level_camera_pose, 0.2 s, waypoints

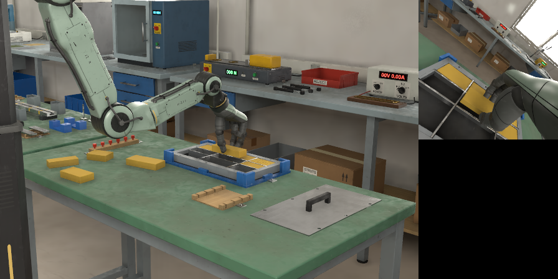R 70 547 1982, 0 100 -1, 70 0 71, 33, tips 19 30 148, 30 82 150, 8 82 149, -13 52 67. Base. Camera 624, 0 26 97, 100 0 0
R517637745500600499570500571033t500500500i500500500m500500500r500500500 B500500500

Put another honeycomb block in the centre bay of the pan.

R517639745500600500571500571018t501515497i499492498m500494498
